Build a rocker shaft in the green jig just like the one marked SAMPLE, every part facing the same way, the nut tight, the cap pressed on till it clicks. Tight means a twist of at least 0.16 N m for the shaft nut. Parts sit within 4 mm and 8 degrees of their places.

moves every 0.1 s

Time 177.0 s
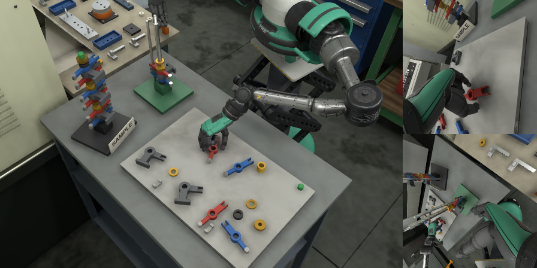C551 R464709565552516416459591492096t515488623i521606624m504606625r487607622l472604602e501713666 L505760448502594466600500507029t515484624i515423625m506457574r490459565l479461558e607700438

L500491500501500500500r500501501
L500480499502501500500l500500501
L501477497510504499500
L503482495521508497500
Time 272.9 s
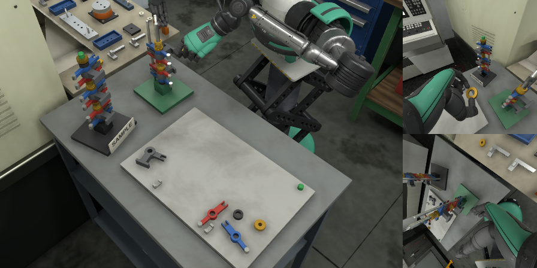C551 R464709565552516416459591492096t515488623i521606624m504606625r487607622l472604602e501713666 L485686484472588537582502558015t517475607i517434609m506455563r490457556l478458551e592674441

L474474540501516501500
L472480540501513500500i503512494e463484514
L471486539500510500500e464484517
L470493537500506501500e465487518
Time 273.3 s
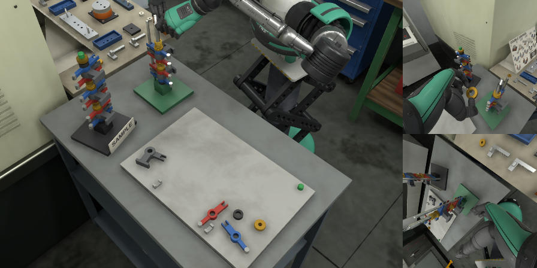C551 R464709565552516416459591492096t515488623i521606624m504606625r487607622l472604602e501713666 L473679501480589542591501542015t516474607i518434609m506455563r490457556l478458551e576668447

L469498535500503501500e465491519
L472501532e469492519
L476503526e475495517
L484502517501500501500e483497512
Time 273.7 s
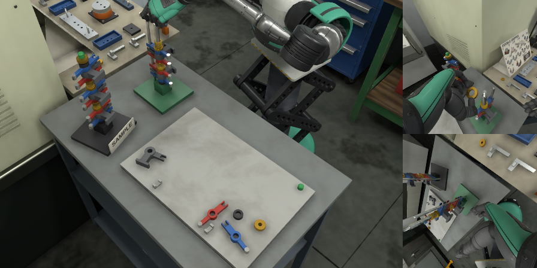C551 R464709565552516416459591492096t515488623i521606624m504606625r487607622l472604602e501713666 L462679513480588542591501540015t516474607i519434609m506455563r490457556l478458551e563664455

L493502507
L499500501500500501500t501494497i500510495
Lt502497498i500507497
Lt501497498i500508496
